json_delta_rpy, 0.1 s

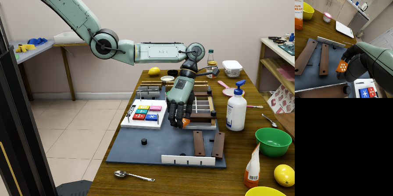R 563 -182 88, 1 0 -100, -75 -66 -1, 50, tips 20 21 149, 30 90 150, 8 90 150, -13 49 71. Base. Camera 306 -961 577, 14 89 -43, 98 -19 -7

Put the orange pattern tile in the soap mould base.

{"arm": {"position": {"x": -1.2, "y": 2.8, "z": 12.1}, "rotation": {"roll": 0.0, "pitch": 0.4, "yaw": 2.5}, "grip": 0.30, "ring": {"ring_x": 0.0, "ring_y": 0.8, "ring_z": -1.4}}}
